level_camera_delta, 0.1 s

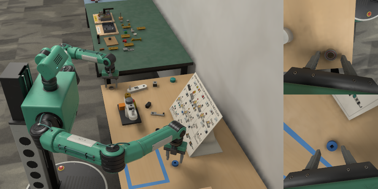R 161 1283 1157, 0 100 0, 95 0 -32, 60. L -223 1300 1849, 0 100 0, -100 0 5, 62. Base. Camera 1325, 0 60 80, 100 1 0

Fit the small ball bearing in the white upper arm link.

R500500500 L500508500500500500500 B500500500
